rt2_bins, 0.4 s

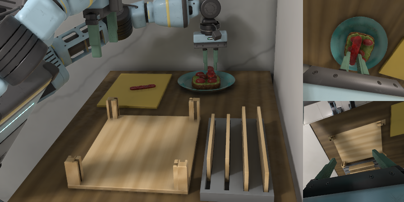R 430 45 293, 0 0 -100, 0 100 0, 110. L 618 563 64, 1 0 -100, -99 -13 -1, 20. Base. Camera 765 -873 557, -23 89 -39, 97 22 -6

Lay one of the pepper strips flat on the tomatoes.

0 128 128 128 128 128 128 0 130 131 126 127 128 130 210 128 128 128
